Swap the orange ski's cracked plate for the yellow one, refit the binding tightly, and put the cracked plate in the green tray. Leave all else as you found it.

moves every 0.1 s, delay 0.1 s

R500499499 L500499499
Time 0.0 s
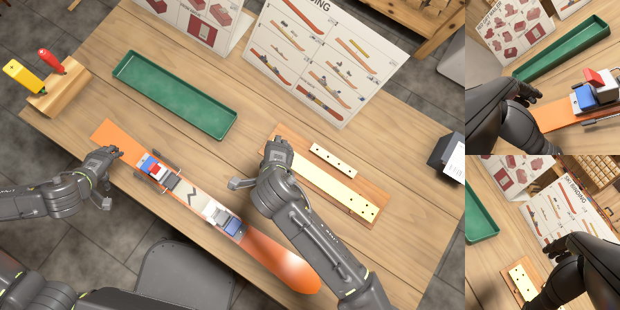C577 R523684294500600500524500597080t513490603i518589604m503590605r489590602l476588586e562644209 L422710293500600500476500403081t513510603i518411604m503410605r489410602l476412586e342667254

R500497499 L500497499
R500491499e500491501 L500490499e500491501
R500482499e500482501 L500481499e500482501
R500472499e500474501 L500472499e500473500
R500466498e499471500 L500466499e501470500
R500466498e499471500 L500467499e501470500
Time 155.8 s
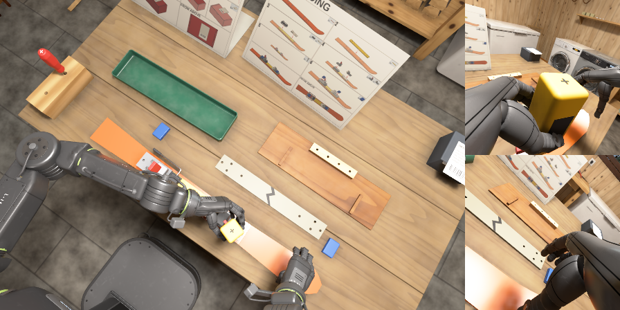C577 R537708232500600500558500581074t513496605i518583605m503583606r489583602l477581589e525659137 L502697254545555429416500446036t516486605i518437605m504438605r490438602l477442592e391683296

L499505499
hold
hold
L499503498l500501500
hold
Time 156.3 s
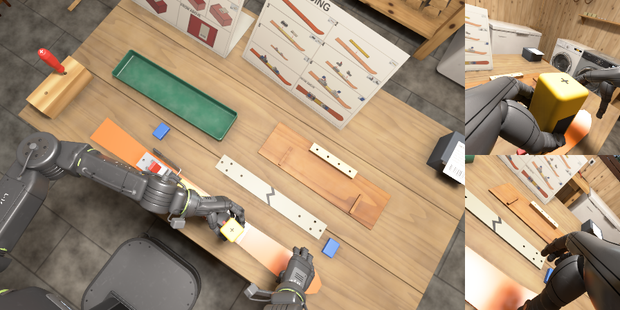C577 R537708232500600500558500581074t513496605i518583605m503583606r489583602l477581589e525659137 L502698254546555431417500445037t518487605i518437605m504438605r489439602l477442592e391683296

Lt495472493
L498503498
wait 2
L498500498499499502500
L497498498499495502500
L497497497499491501500
L497497497499489501500
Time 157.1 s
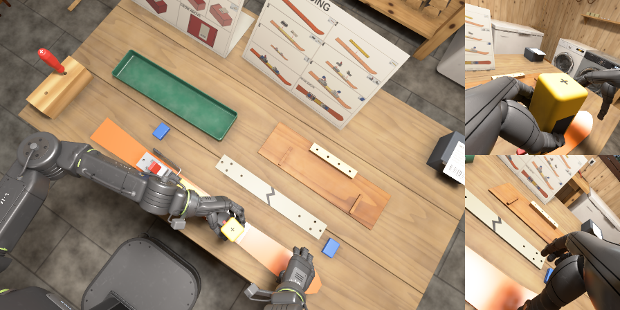C577 R537708232500600500558500581074t513496605i518583605m503583606r489583602l477581589e525659137 L502697254547556432418499443037t517487605i517437605m503438605r489439602l476443592e391684296

L497497497500489500500
L497497498500490500500
L498496499500490500500
L498495499500491500500
L498494499500492500500e504502498
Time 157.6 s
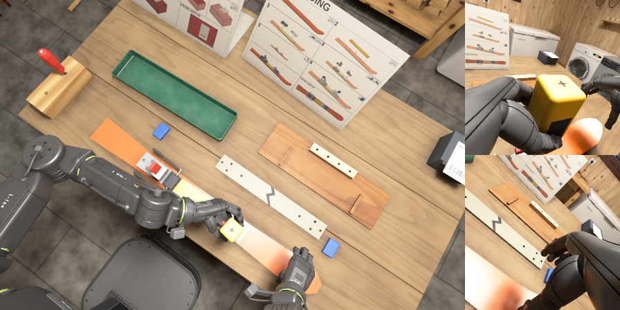C577 R537708232500600500558500581074t513496605i518583605m503583606r489583602l477581589e525659137 L502697254557556440428499431037t513486605i517437605m503437606r489437602l476443592e392687295

L498492500500493500500e504499499
L498490500e503496500
L498487499e503493501
L498485499e503492501
L498484499e502490502
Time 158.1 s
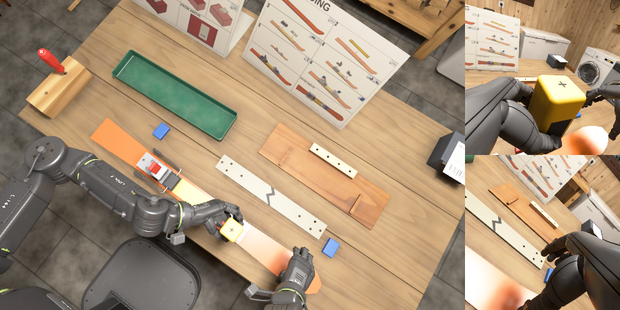C577 R537708232500600500558500581074t513496605i518583605m503583606r489583602l477581589e525659137 L502693254562556445434498425037t513486605i517437605m503437606r489437602l476443592e394686294

L498488500e502492501
L498492500e501494501
hold
hold
hold
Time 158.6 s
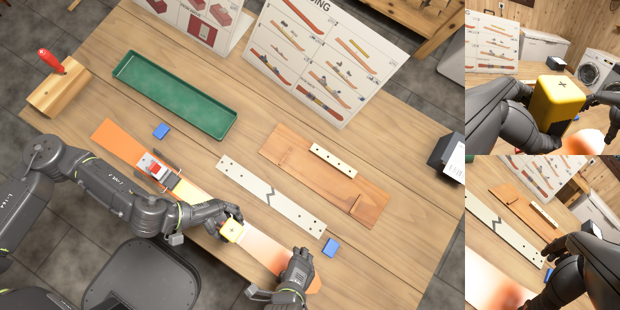C577 R537708232500600500558500581074t513496605i518583605m503583606r489583602l477581589e525659137 L502690254562556445434498425037t513486605i517437605m503437606r489437602l476443592e394684295

L490483507499498500500
L479470515499496501500
L463467525499496501500
L451476532e451485514
L444484537e438488513
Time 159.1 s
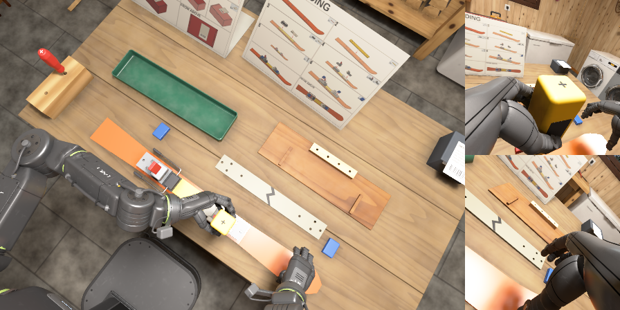C577 R537708232499600500558500581074t513496605i518583605m503583606r489583602l477581589e525659137 L495683259563556446437497422037t513486605i517437605m503437606r489437602l476442592e390681297

L441488540e431490509
L440489540e429490504
L440490540e430491498
L440490540e431490493
L440490540e432490488
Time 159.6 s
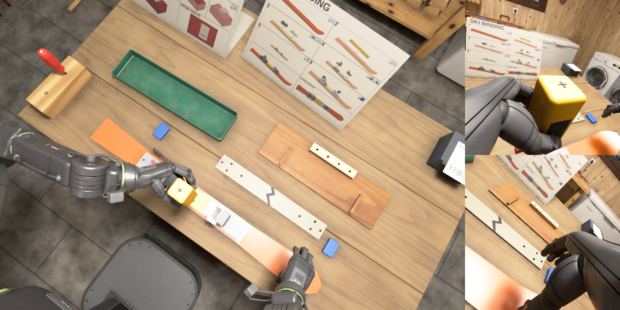C577 R537708233499600500558500581074t513496605i518583605m503583606r489583602l477581589e525659137 L470678277563556447437497422037t512486605i517437605m503437606r489437602l476442592e357676300

L440490540e435491484
L440490540e439492480
L440491540e443493477
L443495538e448492475
L453510531
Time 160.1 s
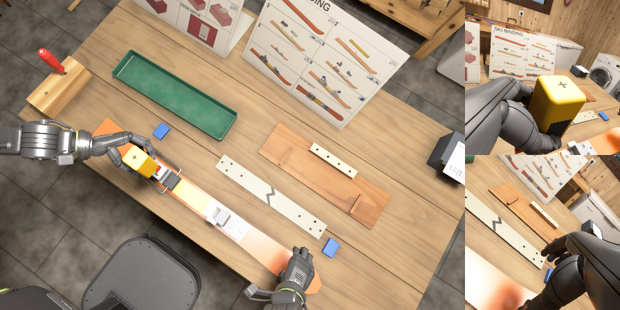C577 R537708233500600500558500581074t513496605i518583605m503583606r489583602l477581589e525660137 L447675294563556447437497422037t512486605i517437605m503437606r489437602l476442592e332673292

L466526522
L480540512
L490545506
L496534501
hold
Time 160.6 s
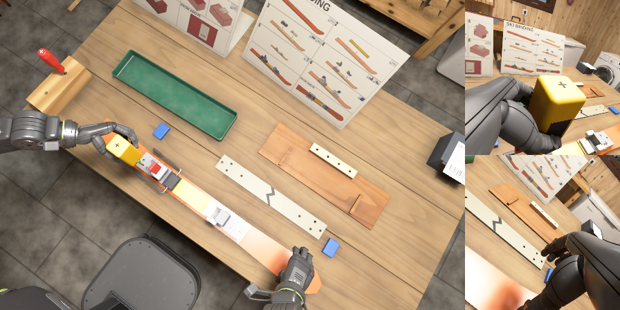C577 R537708233500600500558500581074t513496605i518583605m503583606r489583602l477581589e525659137 L438687300563556446437497422037t512486605i517437605m503437606r489437602l476442592e324674287

L499506499
hold
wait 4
L500498499
hold
hold
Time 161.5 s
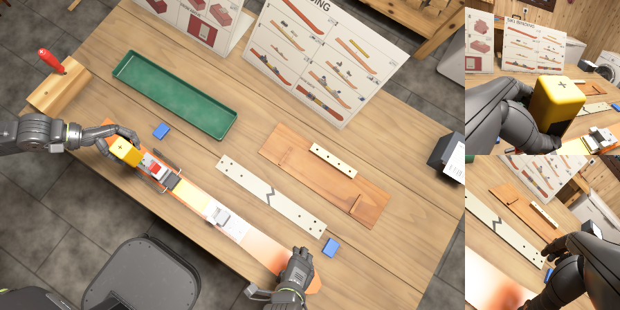C577 R537708233500600500558500581074t513496605i518583605m503583606r489583602l477581589e525659137 L438690300563556446437497422037t512486605i517437605m503437606r489437602l476442592e323675286

L500499499
hold
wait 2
L500503498500499501500
L500508497500498501500
L500510497
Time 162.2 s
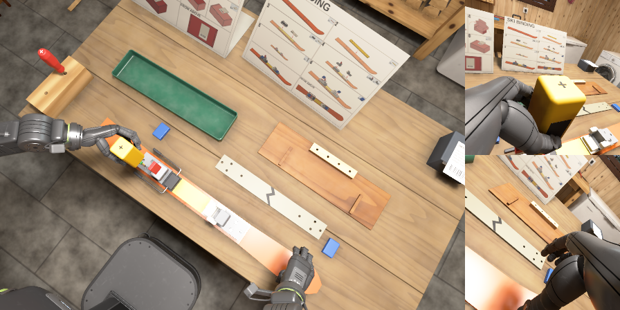C577 R537708233500600500558500581074t513496605i518583605m503583606r489583602l477581589e525659137 L439691299563556447438496422037t512486605i517437605m503437606r489437602l476442592e323675287

L500509498
L499506499
L499505499
L499504499
L499504499
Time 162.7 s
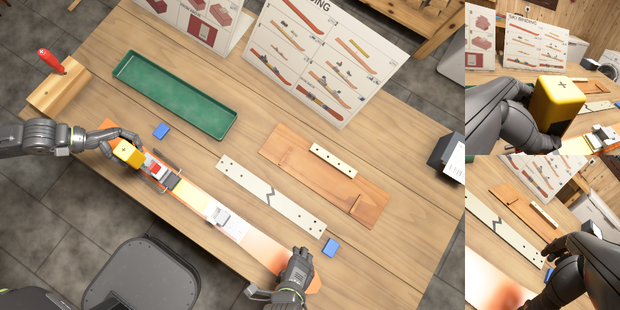C577 R537708233500600500558500581074t513496605i518583605m503583606r489583602l477581589e525659137 L439694299564556447438496421037t512486605i517437605m503437606r489437602l476442592e323676286

hold
hold
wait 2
L500504499
L500507499
L499508499
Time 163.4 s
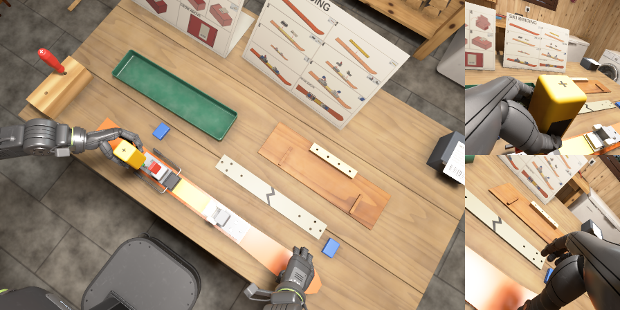C577 R537708233500600500558500581074t513496605i518583605m503583606r489583602l477581589e525659138 L439695299564556448439496421037t513486605i518437605m503437606r489437602l476442592e323676286

L499509499
L499509499
hold
hold
L499508499
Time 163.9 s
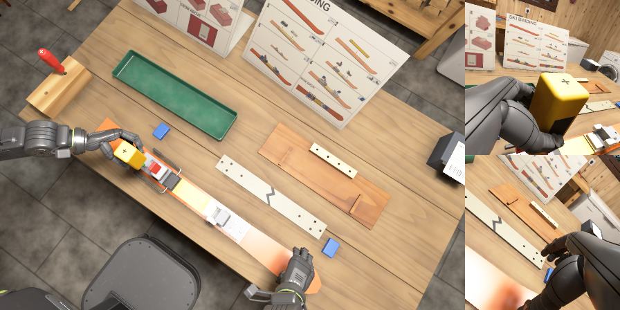C577 R537708232500600500558500581074t513496605i518583605m503583606r489583602l477581589e525659138 L439696299564556448439497421037t516487605i518437606m504437605r490438602l477443592e323676286

hold
L499507499
L499507499
hold
L499507499
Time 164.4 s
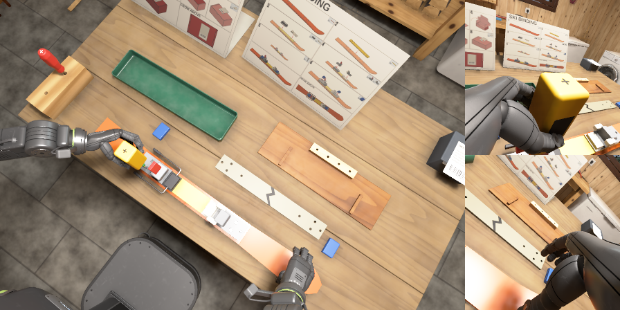C577 R537708232500600500558500581074t513496605i518583605m503583606r489583602l477581589e525659138 L439696299564556448439497421037t516487605i518437606m504437605r490438602l477443592e323677286

L499507499
L499507499
L499507499
L499507499
L499507499
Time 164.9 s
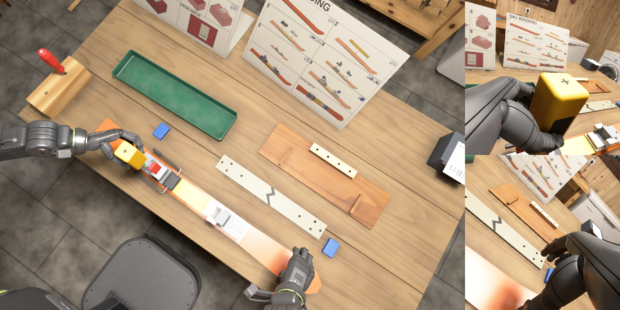C577 R537708232500600500558500581074t513496605i518583605m503583606r489583602l477581589e525659138 L439697299564556448439497421037t516487605i518437606m504437605r490438602l477443592e323677286

L499507499
hold
L499507499
hold
hold
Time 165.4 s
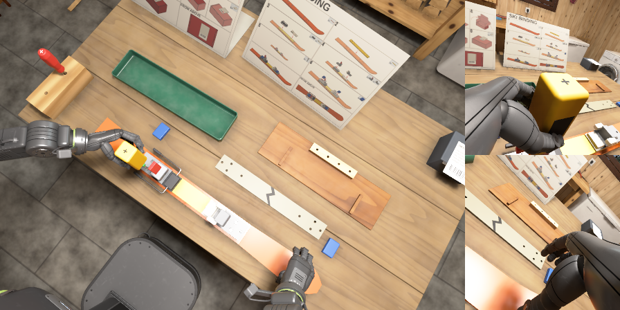C577 R537708232500600500558500581074t513496605i518583605m503583606r489583602l477581589e525659138 L439697299564556448439497421037t516487605i518437606m504437605r490438602l477443592e323677286

hold
hold
L499504499
hold
L499503498
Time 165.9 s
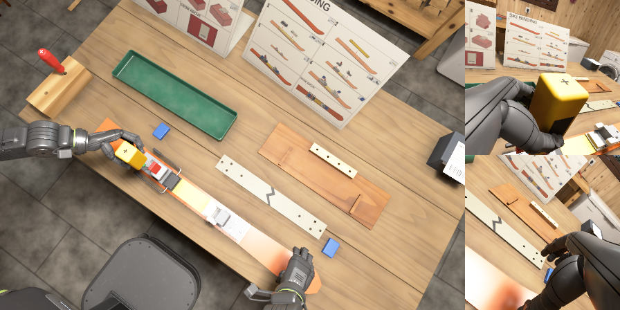C577 R537708232500600500558500581074t513496605i518583605m503583606r489583602l477581589e525659138 L439698299564556448439497421037t516487605i518437606m504437605r490438602l476443592e323677286

hold
hold
hold
hold
hold
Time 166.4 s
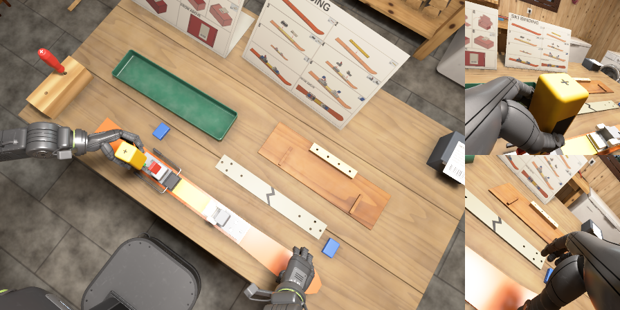C577 R537708232500600500558500581074t513496605i518583605m503583606r489583602l477581589e525659138 L439698299565556449440498420037t517487605i518437605m503438605r489439602l477443592e323677286

L500500498499499501500
L500497498499495501500
L499497498499491501500
L499497497499489501500
L499497497499489501500
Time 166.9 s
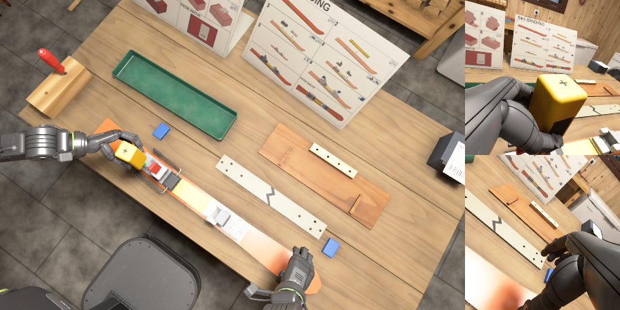C577 R537708233500600500558500581074t513496605i518583605m503583606r489583602l477581589e525659137 L439697300569557455447497415037t514486605i517437605m503437605r489438602l476443592e322676285

L499496497499490500500
L499496498500490500500
L499495499500491500500
L499494499500492500500
L499492499500493500500
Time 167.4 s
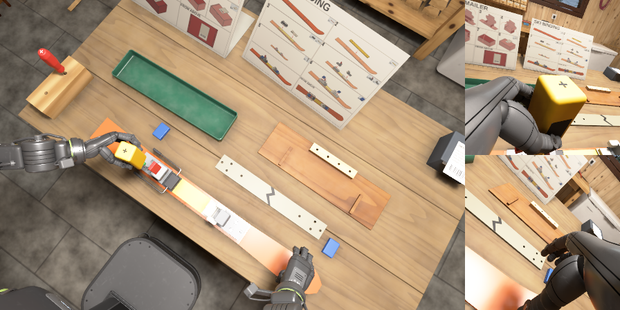C577 R537708233500600500558500581074t513496605i518583605m503583606r489583602l477581589e525659137 L439696300574557465460496409037t513486605i517437605m503437606r489437602l476442592e322676285

L499490499
L499488499
L499485499
L499484498
L499487498
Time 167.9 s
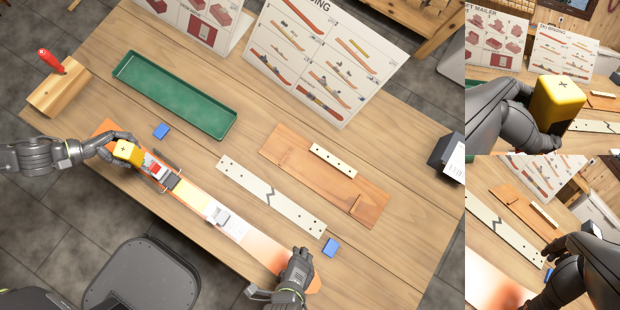C577 R537708233500600500558500581074t513496605i518583605m503583606r489583602l477581589e525659137 L439692300576557468463496407037t513486605i517437605m503437606r489437602l476442592e322676286

hold
hold
hold
hold
L503500505500509500500
L507501511499517500500
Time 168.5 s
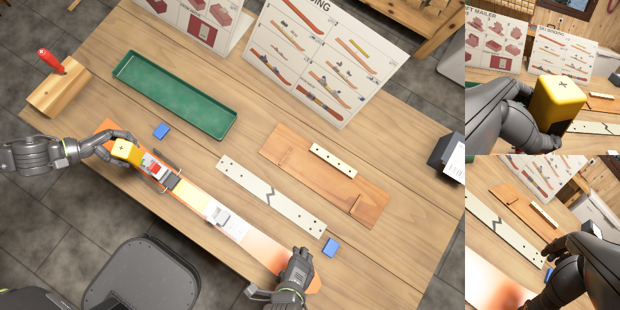C577 R537708233500600500558500581074t513496605i518583605m503583606r489583602l477581589e525659137 L439690299575557467463496407037t513486605i517437605m503437606r489437602l476442592e322675286

L510500517499524499500
L510499518500525499500
L507497514500518498500e516503510
Le509500506
hold
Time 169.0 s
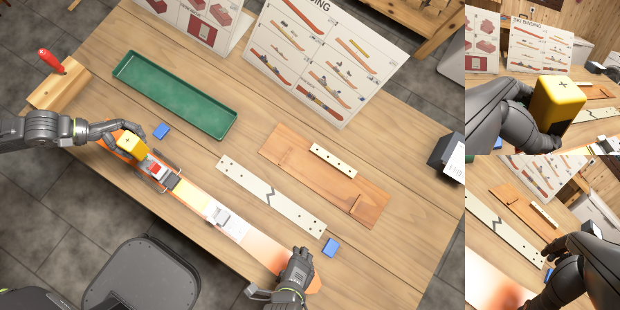C577 R537708233500600500558500581074t513496605i518583605m503583606r489583602l477581589e525659137 L442690305563556447438495422037t513486605i517437605m503437606r489437602l476442592e328676290

L499498499
hold
hold
L499505498501500500500
L500509497
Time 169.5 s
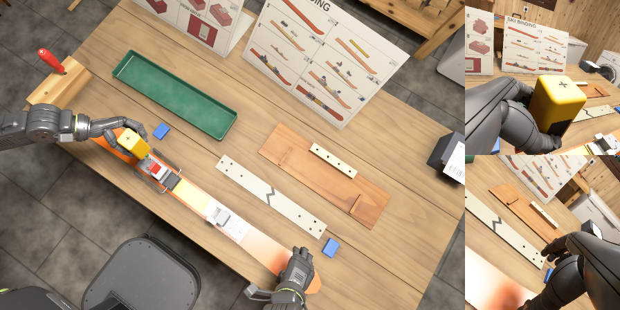C577 R537708233500600500558500581074t513496605i518583605m503583606r489583602l477581589e525659137 L442690305563556446437496422037t513486605i517437605m503437606r489437602l476442592e328676290

L499511497501499500500
L500509498
L499507499
L499506499
L499504499
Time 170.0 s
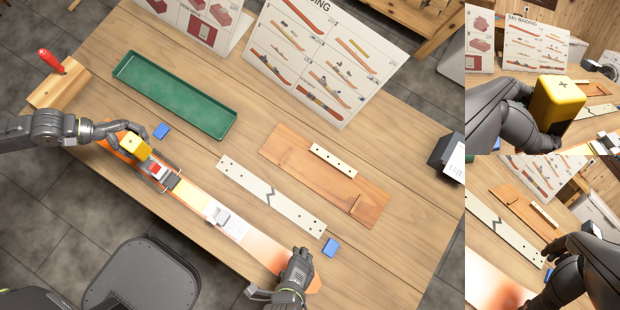C577 R537708233500600500558500581074t513496605i518583605m503583606r489583602l477581589e525659137 L442694304563556447438496422037t513486605i517437605m503437606r489437602l476442592e328677289

L499504499
hold
hold
hold
L499505500
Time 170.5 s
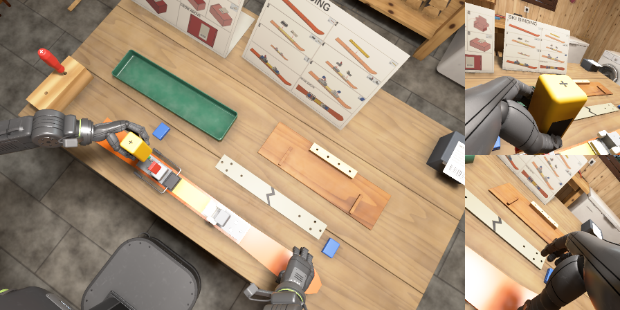C577 R537708232500600500558500581074t513496605i518583605m503583606r489583602l477581589e525659137 L442695304564556447438497422037t513486605i518437605m503437606r489437602l476442592e328677289

L499507499
L499509499
L499510499
hold
L500509500
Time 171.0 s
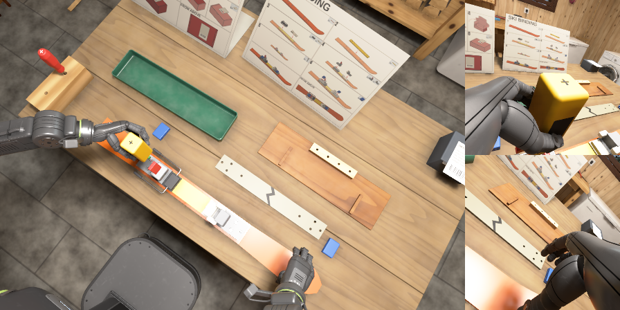C577 R537708232500600500558500581074t513496605i518583605m503583606r489583602l477581589e525659138 L442696304564556447438498422037t516486605i518437605m504437605r490437602l477443592e327678289

hold
L500509499
hold
hold
L499508499
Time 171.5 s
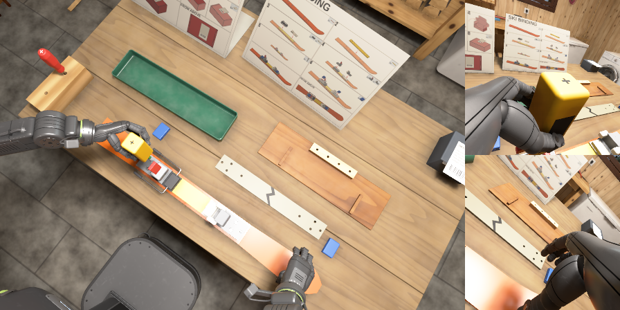C577 R537708232500600500558500581074t513496605i518583605m503583606r489583602l477581589e525659138 L443696304564556448438498422037t516486605i518437606m504437605r490438602l477443592e328678289

hold
L499508499
hold
L499508499
hold
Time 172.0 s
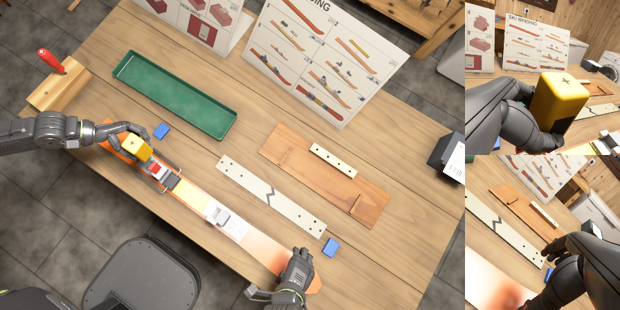C577 R537708232500600500558500581074t513496605i518583605m503583606r489583602l477581589e525659138 L443697304564556448438498422037t516486605i518437606m504437605r490438602l477443592e328678289

L499508499
hold
L499508499
hold
hold
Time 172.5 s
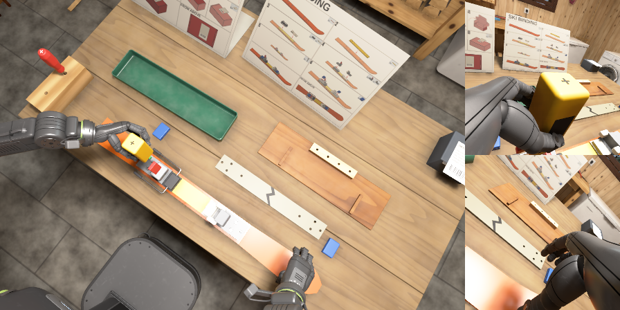C577 R537708232500600500558500581074t513496605i518583605m503583606r489583602l477581589e525659138 L443697304564556448438498422037t516486605i518437606m504437605r490438602l477443592e327678289

hold
hold
hold
hold
L498505499
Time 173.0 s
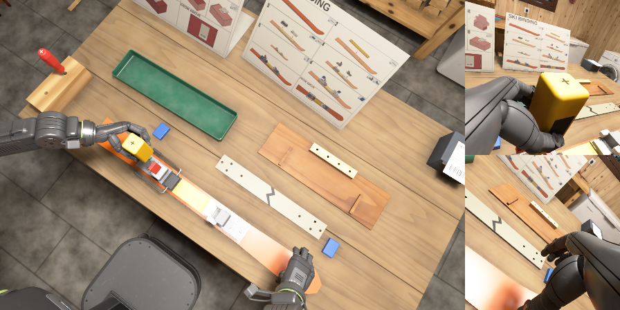C577 R537708232500600500558500581074t513496605i518583605m503583606r489583602l477581589e525659138 L443698304564556447438498422037t516486605i518437606m504437605r490438602l477443592e327678289

L499504499
L499503499499501502500
hold
hold
hold
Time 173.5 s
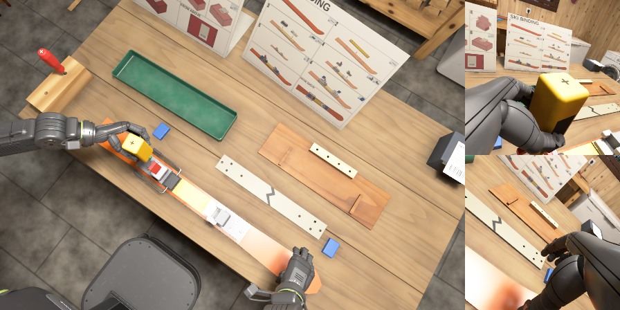C577 R537708232500600500558500581074t513496605i518583605m503583606r489583602l477581589e525659138 L442698305564557449439498421037t517487605i518437605m503438605r489439602l477443592e327678289

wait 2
L499501498498499501500
L499498498498496501500
L499497497498492501500
L499497497499489501500
L498497497499489501500
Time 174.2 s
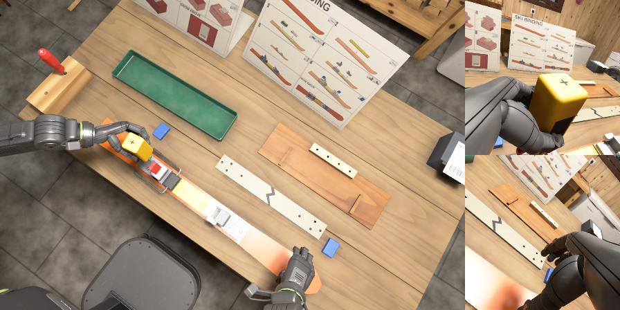C577 R537708233500600500558500581074t513496605i518583605m503583606r489583602l477581589e525659137 L442697305567557451443497418037t515486605i518437605m503437605r489438602l477443592e327678289

L498497497500490500500
L499497498500491500500
L499496498500491500500
L499494499500492500500
L499492499500493500500
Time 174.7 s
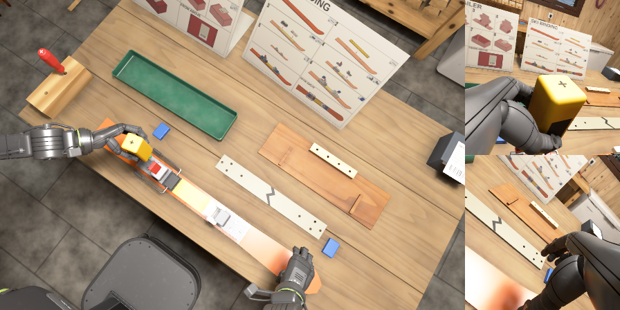C577 R537708233500600500558500581074t513496605i518583605m503583606r489583602l477581589e525659137 L442697305573557462457496410037t513486605i517437605m503437606r489437602l476442592e325677288

L499489499
L499487498
L499485499
L499484499
L499488499
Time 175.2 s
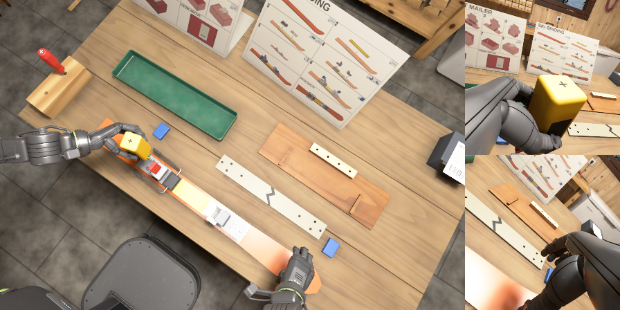C577 R537708233500600500558500581074t513496605i518583605m503583606r489583602l477581589e525659137 L442693305575557466461496408037t513486605i517437605m503437606r489437602l476442592e326677288

hold
hold
hold
hold
L500476499t500485497i500506499m500504499r500501500l501499500
L498454501t502475494i500511498m500507498r501503500
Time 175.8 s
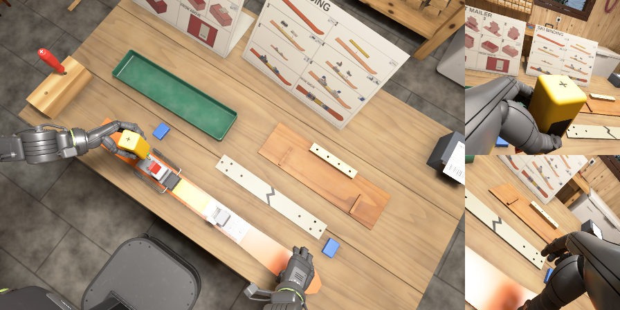C577 R537708233500600500558500581074t513496605i518583605m503583606r489583602l477581589e525659137 L442690305575557466461496408037t513486605i517437605m503437606r489437602l476442592e326676288

L491441509500502500500t503465489i500517496m501510497r501504499l501500500
L482445520500504500500t503463487i500518495r501505499l500502500
L470461534500507499500m501511497e489486494
L462478542500509499500
L468490534500507499500t503465488
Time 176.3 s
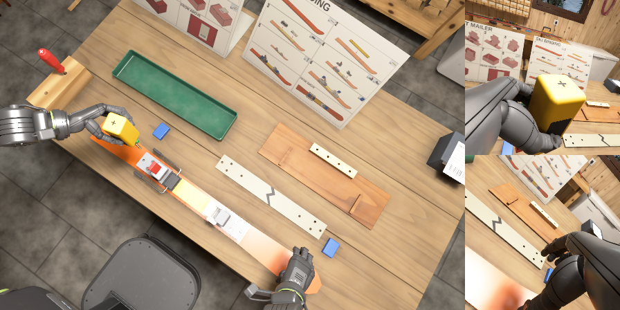C577 R537708232500600500558500581074t513496605i518583605m503583606r489583602l477581589e525659137 L438672310573557463458495409036t513485605i518437605m504436606r490436602l476442592e326671289

L481496520t503467489l501500500
Lt502469490i499517496m500510497
Lt502470491i499515497
Lt501472492m500509498r500504499
Lt501473492
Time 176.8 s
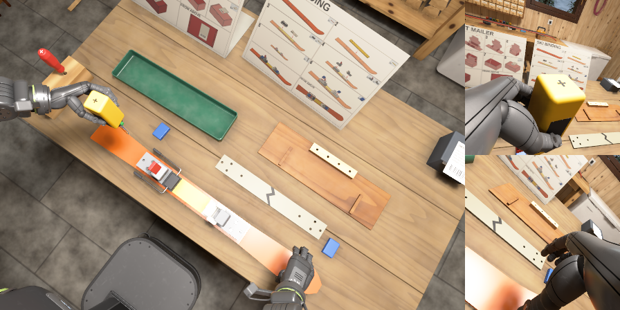C577 R537708233500600500558500581074t513496605i518583605m503583606r489583602l477581589e525659137 L430670319571556459452496412036t513485605i518436605m503436606r490436602l477442592e323670287

Li500514497
Lt501474493
L499500498m501509497
Lt501472492i500515497
hold
L499499499
hold
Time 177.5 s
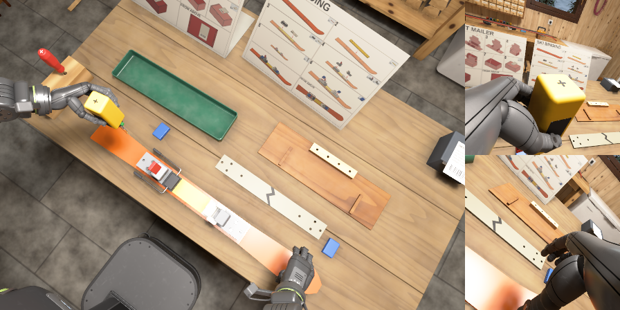C577 R537708233500600500558500581074t513496605i518583605m503583606r489583602l477581589e525659137 L430671319571556459453496412037t513485605i518436606m504436606r489436602l477442592e322670286

Lt501471491i499516496m500510497
hold
B500504500
Lt501470491 B500515500
B500530500
B500544500
B499553501
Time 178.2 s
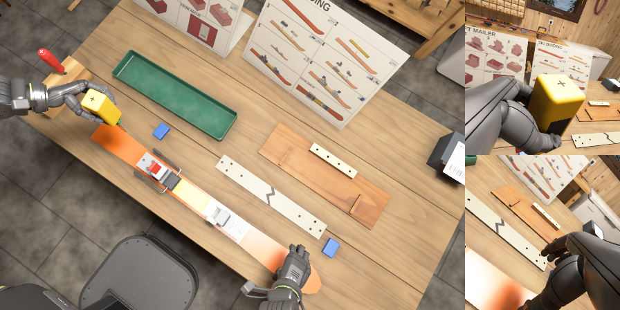C577 R531708236499600500558500581074t513496605i518583605m503583606r489583602l477581589e517659144 L425670323571557459453496412037t513485605i517436605m503436606r489436602l477442592e314670293

B499556501
B499551501
R502500497500500500500 B500541500
R503501497 B500526500
hold
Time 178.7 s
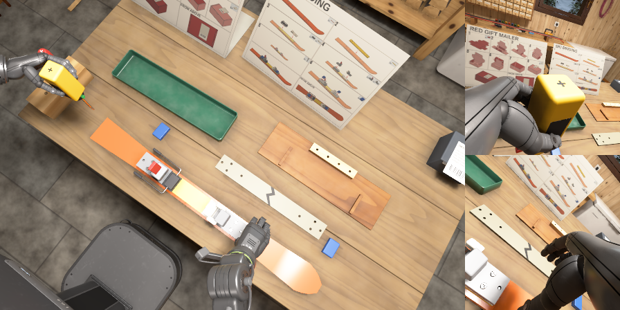C577 R509707252500600500558500582074t513496605i518583605m503583606r489583602l477581589e498659157 L402671339572556459453496412037t513485605i517437605m503436606r489436602l476442592e295670306

hold
hold
hold
hold
hold
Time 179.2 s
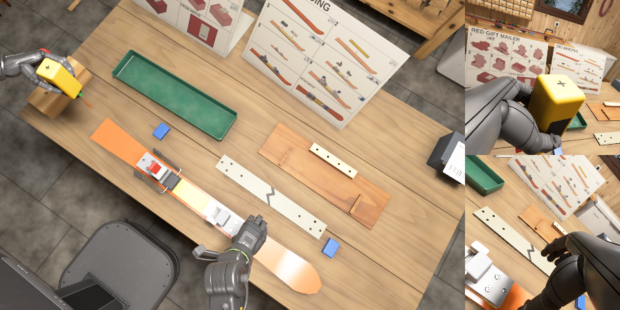C577 R509708252500600500558500582074t513496605i518583605m503583606r489583602l477581589e498659157 L403670338571557459453496412037t513485605i517437605m503436606r489436602l476442592e294670306

hold
hold
L482503511500503500500
L462508524501507500500
L444512533501509500500
